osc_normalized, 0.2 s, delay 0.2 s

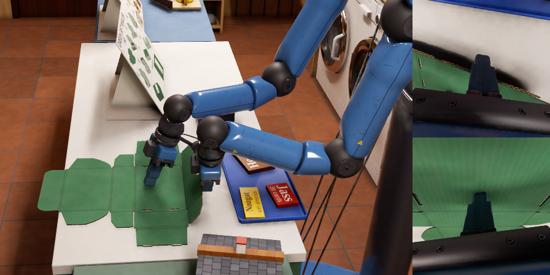R 613 4 19, 33 8 -94, -24 97 0, 0. L 469 88 53, -1 -34 -94, 2 94 -34, 0. Base. Camera 662 1436 1017, -12 -85 -51, -99 12 3

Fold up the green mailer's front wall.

[0.000, 0.000, 0.000, 0.000, 0.000, 0.000, 1.00, 0.096, 0.003, 0.015, -0.007, -0.006, 0.010, 1.00, 0.000, 0.000, 0.000]
